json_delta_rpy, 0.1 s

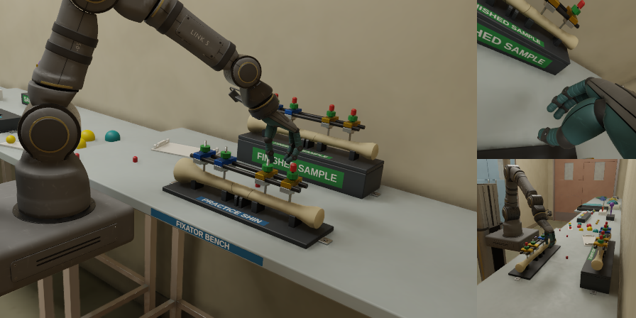R 451 -252 114, 0 0 -100, 81 -59 0, 24, tips 12 21 105, 20 57 105, 5 57 105. Base. Camera -392 -775 423, 76 57 -31, 62 -78 7

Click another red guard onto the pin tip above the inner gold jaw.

{"arm": {"position": {"x": 11.2, "y": 16.4, "z": -11.9}}}
